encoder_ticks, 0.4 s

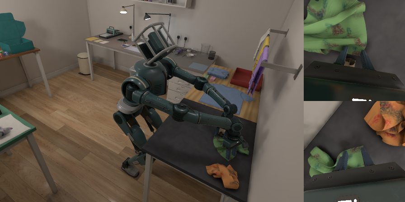R joints 86 4 -89 26 -102 79 53, 685 -153 782, 19 -10 -98, -49 -87 -1, 40. L joints 86 -6 -89 35 91 -84 -50, 594 -27 781, 0 -10 -100, -100 1 0, 40. Torso joints 248. Base. Camera 579 -985 1592, -38 73 -57, 86 50 6
3029,2090,1032,2347,890,2943,2655,40,3026,1975,1037,2442,3080,1092,1482,40,248,0,0,2048

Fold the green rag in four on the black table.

3024,2097,1028,2366,884,2937,2669,40,3022,1970,1036,2431,3077,1091,1473,40,248,0,0,2048
